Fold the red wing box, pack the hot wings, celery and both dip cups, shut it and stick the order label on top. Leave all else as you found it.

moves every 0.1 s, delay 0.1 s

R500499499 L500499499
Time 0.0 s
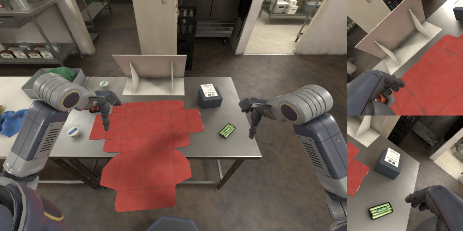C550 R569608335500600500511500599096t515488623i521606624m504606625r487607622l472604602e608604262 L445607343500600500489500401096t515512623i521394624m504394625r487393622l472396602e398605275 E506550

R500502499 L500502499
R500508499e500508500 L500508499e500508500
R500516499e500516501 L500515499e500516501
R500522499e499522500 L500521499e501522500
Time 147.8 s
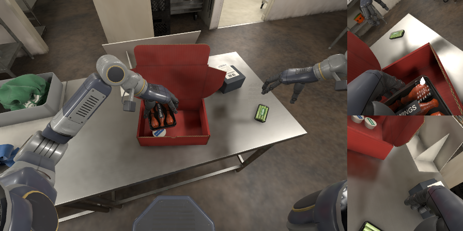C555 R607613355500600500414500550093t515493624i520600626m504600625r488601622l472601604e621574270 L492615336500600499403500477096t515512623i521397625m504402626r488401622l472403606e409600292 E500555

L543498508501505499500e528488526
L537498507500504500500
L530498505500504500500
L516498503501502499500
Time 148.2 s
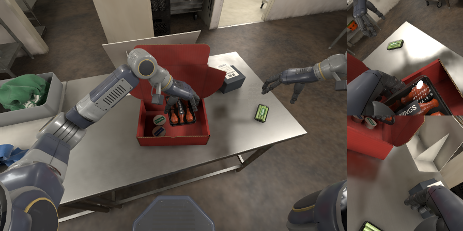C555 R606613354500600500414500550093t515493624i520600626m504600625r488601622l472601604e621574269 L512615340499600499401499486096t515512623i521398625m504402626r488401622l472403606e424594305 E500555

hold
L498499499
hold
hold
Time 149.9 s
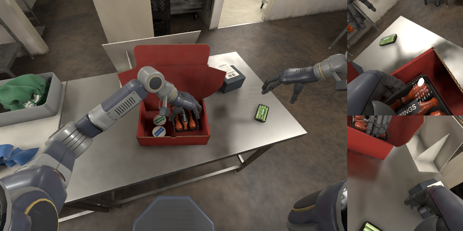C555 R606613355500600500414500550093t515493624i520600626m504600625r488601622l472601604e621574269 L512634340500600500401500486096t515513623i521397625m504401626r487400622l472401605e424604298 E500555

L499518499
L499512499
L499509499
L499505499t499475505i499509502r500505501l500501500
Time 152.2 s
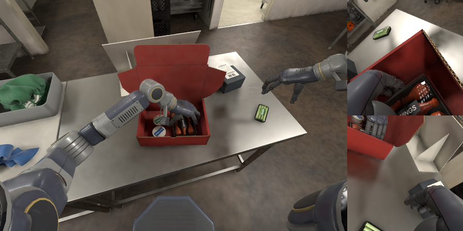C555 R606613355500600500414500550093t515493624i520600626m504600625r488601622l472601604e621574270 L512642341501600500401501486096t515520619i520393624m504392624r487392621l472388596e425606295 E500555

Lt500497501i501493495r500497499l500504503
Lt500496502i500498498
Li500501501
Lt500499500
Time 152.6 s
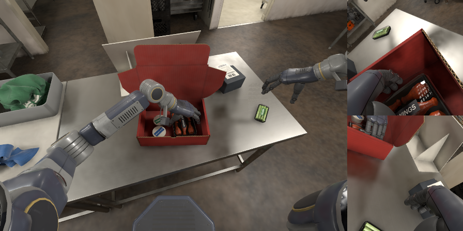C555 R606613355500600500414500550093t515493624i520600626m504600625r488601622l472601604e621574270 L512642341500600500401500486096t515517621i521388620m504390624r487390620l472392599e425606295 E500555

hold
hold
hold
L500498498
L500490498
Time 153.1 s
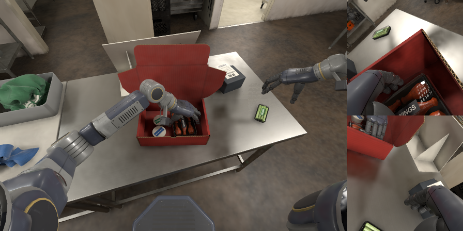C555 R606613355500600500414500550093t515493624i520600626m504600625r488601622l472601604e621574269 L512642340501600500401501486096t515516621i521390622m504390623r487389620l472392599e425606295 E500555

L499477499
L499464499
L499455499
L499451499e500475520
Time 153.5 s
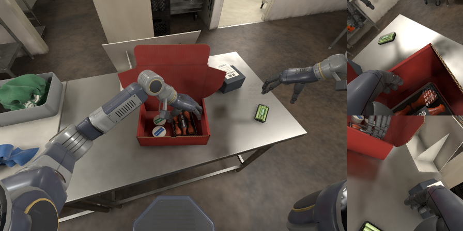C555 R606613355500600500414500550093t515493624i520600626m504600625r488601622l472601604e621574270 L512627340501600500401501486096t515516621i521390622m504390623r487389620l472392599e424601300 E500555

L499451499
L499464499
L500485499
hold
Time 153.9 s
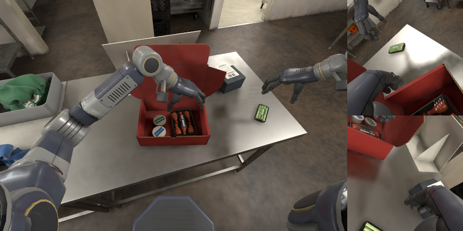C555 R606613355500600500414500550093t515493624i520600626m504600625r488601622l472601604e621574270 L513613340501600500401501486096t515516621i521390622m504390623r487389620l472392599e425594306 E500555

hold
hold
hold
R497507500 L486499494500499500500
R494516502 L472499489500497500500
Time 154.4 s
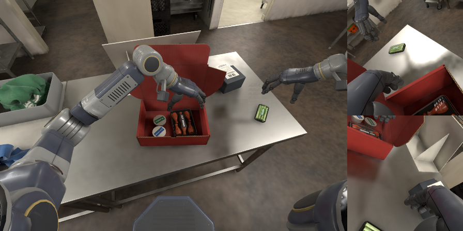C555 R606614355500600500414500550093t515493624i520600626m504600625r488601622l472601604e621574269 L512613340500600500401500486096t515516621i521390622m504390623r487389620l472392599e425594306 E500555

R495522501 L461499485500496500500
R498526500500501499500 L454499482500495500500
R499526499 L451500480500494500500e469512468
R499522499500500500500 L451500480500494501500
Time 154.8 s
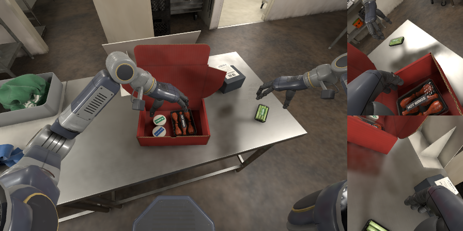C555 R605625355500600500414500551093t515493624i520600626m504600625r488601622l472601604e620579270 L494613333501600501402501478096t515516621i521390622m504390623r487389620l472392599e414599296 E500555

R499512499 L452499480499494501500
L452499481499495500500
L452499481499495500500
L453500481499495501500e485508462
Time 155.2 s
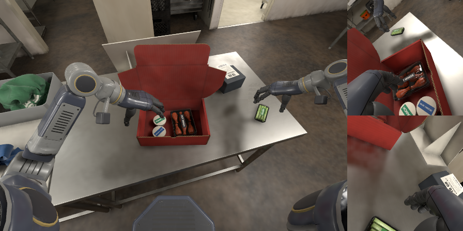C555 R605629355500600500414500551093t515493624i520600626m504600625r488601622l472601604e619582270 L470612324501600500405501469096t515516621i521390622m504390623r487389620l472392599e401607274 E500555

L454500482500495501500e488506463
L455499482500495500500e492506464
L456499483499495500500e494504465
L457500483499495501500e488495465
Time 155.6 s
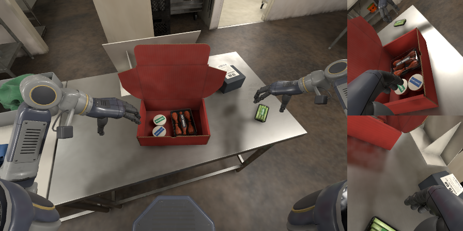C555 R605629356500600500414500551093t515493624i520600626m504600625r488601622l472601604e619582270 L451612317501600500408501461096t515516621i521390622m504390623r487389620l472392599e397610257 E500555

L457500483500495501500e489494465
L458499483500495500500e496498469
L460499484499495500500
L460500485499495501500
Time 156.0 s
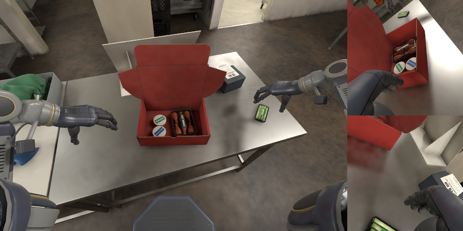C555 R605629356500600500414500551093t515493624i520600626m504600625r488601622l472601604e619582270 L432612310501600500411501454096t515516621i521390622m504390623r487389620l472392599e395609243 E500555

L460500485500495501500
L461499484500496500500
L460499483499496500500e499495482
L461500484499495500500e497493483
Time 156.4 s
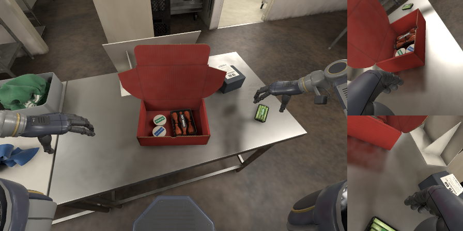C555 R605629356500600500414500551093t515493624i520600626m504600625r488601622l472601604e619582270 L417612304501600501414501448096t515516621i521390622m504390623r487389620l472392599e396609236 E500555

L465500486500495501500
L471499488500497501500
L483499493
L495500497500499500500
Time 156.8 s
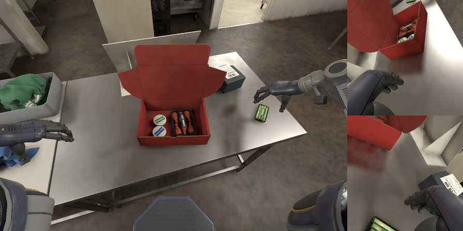C555 R605629356500600500414500551093t515493624i520600626m504600625r488601622l472601604e619582270 L402612299500600500417501444096t515516621i521390622m504390623r487389620l472392599e396607229 E500555

hold
hold
hold
hold
R499499499
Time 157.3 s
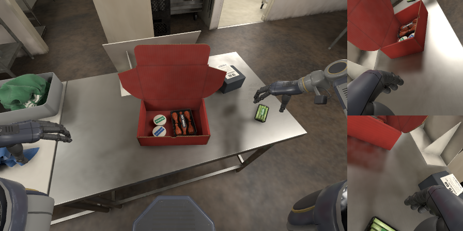C555 R605629356500600500414500551093t515493624i520600626m504600625r488601622l472601604e619582270 L402612298500600500418500443096t515516621i521390622m504390623r487389620l472392599e396607229 E500555

L501500500
hold
hold
hold
R501508500t500504500i501499500m500495500r500496500l500496502e499500501
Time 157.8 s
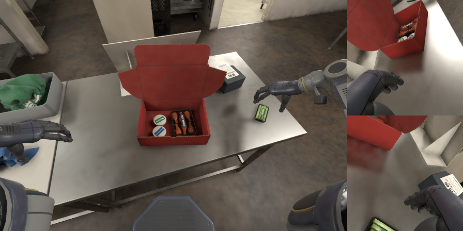C555 R605629356500600500414500551093t515493624i520600626m504600625r488601622l472601604e619582270 L402612299500600500418500443096t515516621i521390622m504390623r487389620l472392599e396607229 E500555

R502517500e498504502
R501523500t500504500i500498499m500495500e496508503
R501524500t500503500i500497499m500495500r500496500l500496502
R501521500t500504500m500495500r500496500
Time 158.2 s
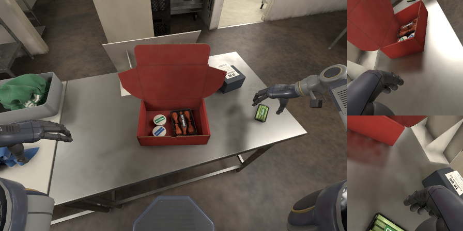C555 R606636356500600500414500551085t515497625i521599626m504596625r488597622l472597606e618584271 L402612299500600500418500443096t515516621i521390622m504390623r487389620l472392599e396607229 E500555

R500517499i500495500m500495500r500496500l500496502
R500511499t500503500i500494500m500495500r500496500l500496502
R500506499t500503500i500494500m500495500r500496500l500496502
R499502499t500503500i500495500m500495500r500496500l500496501
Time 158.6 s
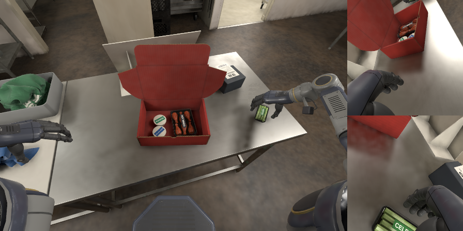C555 R606644356500600500414500551075t515501625i521593625m504590625r488593622l472593608e616587271 L402612299500600500418500443096t515516621i521390622m504390623r487389620l472392599e396607229 E500555

Rt500503500i500494500m500495500r500496500l500495501
R500500499t500503500i500494500m500495500r500496500l500495500
Rt500503500i500495500m500495500r500496500l500495500
R500499499t500503500i500495500m500495500r500495500l500496500
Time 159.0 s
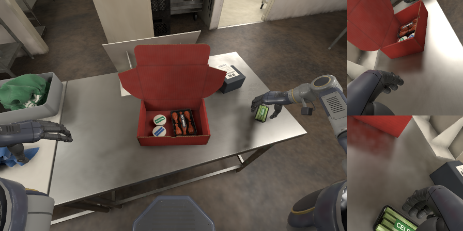C555 R606645356500600500414500551065t515504625i521586625m504584625r488588622l473586609e616587271 L402612299500600500418500443096t515516621i521390622m504390623r487389620l472392599e396607229 E500555

Rt500503500i500495500m500495500r500496500l500495500
Rt500504500i500495500m500495500r500495500l500495500
Rt500504500i500495500m500495500r500495500l500496500
Rt500504500i500495500m500495500r500495500l500496500
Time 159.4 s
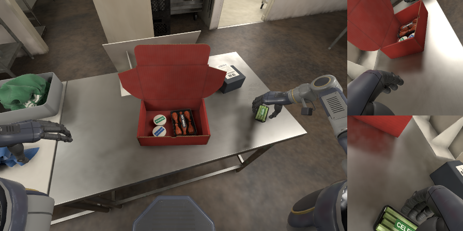C555 R606645356500600500414500551056t515508625i521580625m504578625r488583622l473580609e616588271 L402612299500600500418500443096t515516621i521390622m504390623r487389620l472392599e396607229 E500555

Rt500504500i500495500m500495500r500495500l500496500
Rt500505500i500495500m500495500r500495500l500496500
Rt500505500i500495500m500498500r500495500l500496500
Rt500499500i500495500m500500499r500494500l500495500
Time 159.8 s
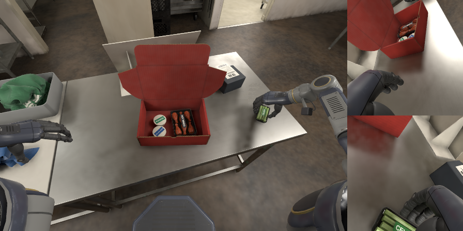C555 R606644356500600500414500551046t515512625i521573625m504572626r488575622l473575609e616587271 L402612299500600500418500443096t515516621i521390622m504390623r487389620l472392599e396607229 E500555

Rt500502499i500499500m500498499r500492500l500494500
Rt500508499i500498499m500497499
Rt501516498i500496499m500496499r500498499
Rt500518498i500494499m500496499r500497499
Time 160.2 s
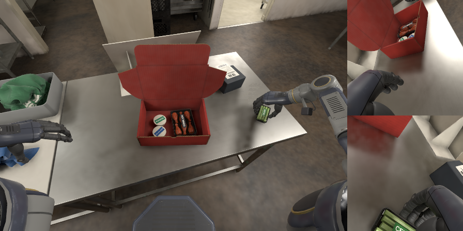C555 R606644356500600500414500551045t515511624i521571625m504571625r488570622l473569609e616587271 L402612299500600500418500443096t515516621i521390622m504390623r487389620l472392599e396607229 E500555

hold
R500497499i500492499m500494499r500498499l500499500
R500485499r500497499
R500471499
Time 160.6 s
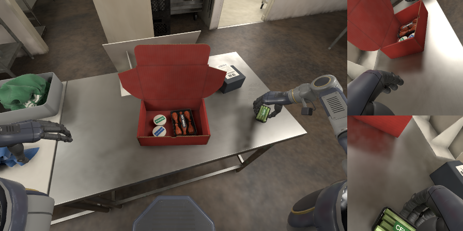C555 R606644356500600500414500551043t516513624i521572625m504571625r487571622l473568609e616587271 L402612299500600500418500443096t515516621i521390622m504390623r487389620l472392599e396607229 E500555

R500461499e508482499
R499455499e509478500
R495453497500499500500e508479500
R489456494500498500500e507483498
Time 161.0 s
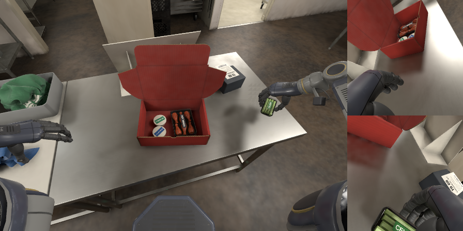C555 R606628356500600500414500551043t516513624i521571626m504571625r487571622l473567609e619581271 L402612299500600500418500443096t515516621i521390622m504390623r487389620l472392599e396607229 E500555

R475471486500496500500e505494493
R461487479500493500500e503504487
R455496475500492500500t498516498r501498500e502507487
R453499474500492501500e501508489
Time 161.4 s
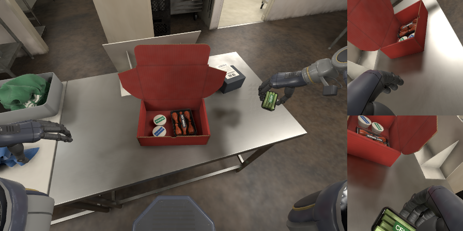C555 R595615351501600500411501545043t516513624i521571626m504571625r487571622l473567609e622577267 L402612299500600500418500443096t515516621i521390622m504390623r487389620l472392599e396607229 E500555

R453500475500492501500e499508493
R453500477500492501500e498507498
R452500480499492500500e497506504
R451500484499492500500e495505511
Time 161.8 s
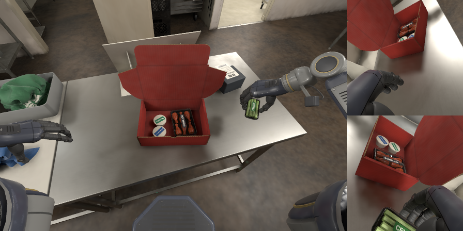C555 R572615339500600500405500532043t515513624i521571626m504571625r488571622l473567609e621581264 L402612299500600500418500443096t515516621i521390622m504390623r487389620l472392599e396607229 E500555

R451499490500492501500e493502518
R451500494500492501500e491502523
R452500498500492500500e488500529
R452500501500492500500e485498533
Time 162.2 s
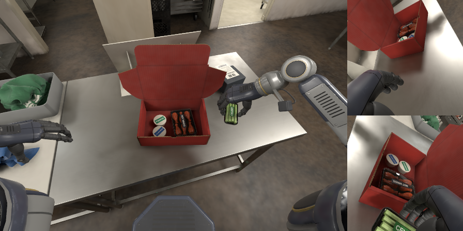C555 R552616336500600500402500522043t515513624i521571626m504571625r488571622l473567609e619582271 L402612299500600500418500443096t515516621i521390622m504390623r487389620l472392599e396607229 E500555

R453500506500492501500e481498536
R454500508500492501500e478496537
R454499509501492500500e475495536
R455499509501493500500e472496534
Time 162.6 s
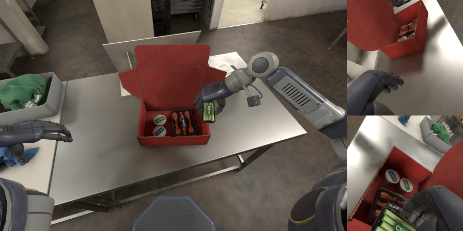C555 R528616338500600499400501508043t515513624i521571626m504571625r488571622l473567609e608580291 L402612299500600500418500443096t515516621i521390622m504390623r487389620l472392599e396607229 E500555

R461499508500494501500e473497529
R469500506500495501500e478497522
R483499502501497501500
hold
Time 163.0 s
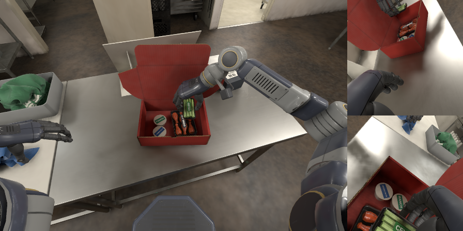C555 R513616342500600499400500499043t515513624i521571626m504571625r488571622l473567609e600578300 L403612299500600500418500443096t515516621i521390622m504390623r487389620l472392599e396607229 E500555

R501499499
hold
hold
hold
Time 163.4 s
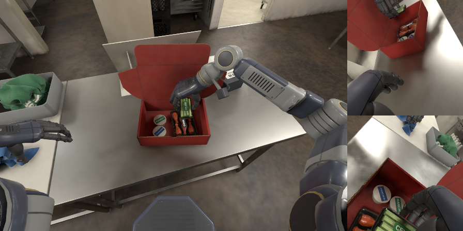C555 R512616342500600500400500498043t515513624i521571626m504571625r488571622l473567609e599578300 L402612299500600500418500443096t515516621i521390622m504390623r487389620l472392599e396607229 E500555

R501500499
hold
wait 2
R500510499
R499522499
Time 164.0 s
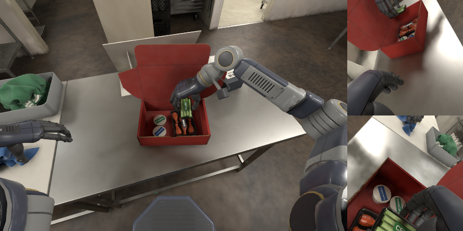C555 R512616342500600500400500498043t515513624i521571626m504571625r488571622l473567609e599578300 L402612299500600500418500443096t515516621i521390622m504390623r487389620l472392599e396607229 E500555

R499530499t500516498m501494498r500497499
R500532499
R501527499e498510496
R501520499
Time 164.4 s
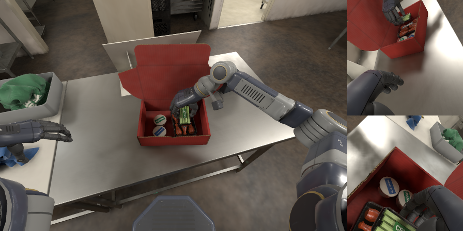C555 R512631342500600500400500498043t515513624i521571626m504571625r488571622l473567609e597586298 L402612299500600500418500443096t515516621i521390622m504390623r487389620l472392599e396607229 E500555

R501514499
R501510499
R501505499
hold
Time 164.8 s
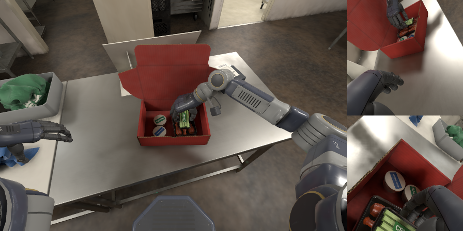C555 R512636342500600500400500498043t515513624i521571626m504571625r488571622l473567609e597588297 L402612299500600500418500443096t515516621i521390622m504390623r487389620l472392599e396607229 E500555

hold
Rt500508499i500496499m500497499r500499500
Rt500499500i500499500m500499500r500499500
Rt500499500i500502500m500502500r500502500l500502500
Rt500498500i500503500m500503500r500503500l500503500
Rt500497500i500505500m500505500r500505500l500505500
Rt500496500i500504500m500504500r500504500l500504500
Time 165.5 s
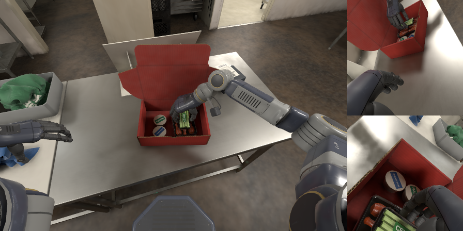C555 R512636342500600500400500498048t515510624i521573626m504573625r488573622l473570609e597588297 L402612299500600500418500443096t515516621i521390622m504390623r487389620l472392599e396607229 E500555

Rt500499500i500506500m500506500r500507500l500507500
Rt500504500l500510500
Rt500505500
Rt500505500
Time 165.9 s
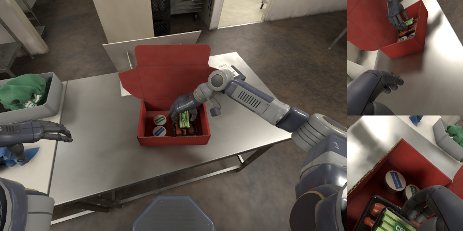C555 R512636342500600500400500498055t515510624i521579626m504579625r488580622l473579609e597588297 L402612299500600500418500443096t515516621i521390622m504390623r487389620l472392599e396607229 E500555

hold
R500497499
R500488499
R501477499
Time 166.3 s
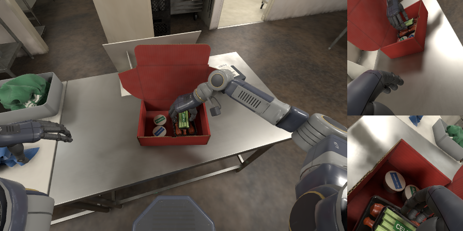C555 R512635342500600500400500498052t515513624i521580626m504580625r488581622l473582609e597588297 L402612299500600500418500443096t515516621i521390622m504390623r487389620l472392599e396607229 E500555

R501466500
R501456499e503476510
R500459499
R500474499
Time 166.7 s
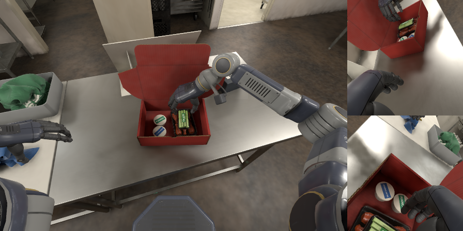C555 R512619342500600500400500498051t515513624i521580626m504580625r488581622l473582609e598581299 L402612299500600500418500443096t515516621i521390622m504390623r487389620l472392599e396607229 E500555

R500488499
R501495499l499501500
R501499499
hold
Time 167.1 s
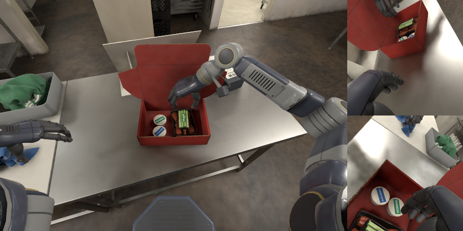C555 R512614342500600500400500498051t515513624i521580626m504580625r488581622l472583609e599577301 L402612299500600500418500443096t515516621i521390622m504390623r487389620l472392599e396607229 E500555

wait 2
Lt500499501i500501501
Lt500498502i500503502m500501501r500501500l500501501
Lt500497502i500504502m500503502r500502501l500502502
Lt500497502r500503501l500504503
Lr500503501l500503502
